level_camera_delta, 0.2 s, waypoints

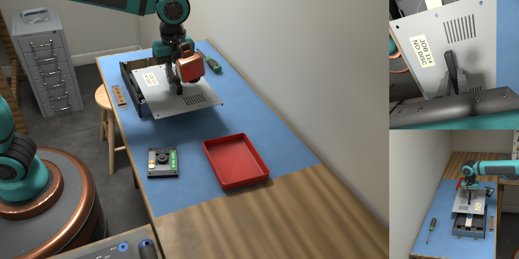R -48 520 802, 0 100 0, 92 0 38, 16. Camera 633, 2 67 74, 100 -3 0

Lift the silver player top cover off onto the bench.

R536500428499500500493
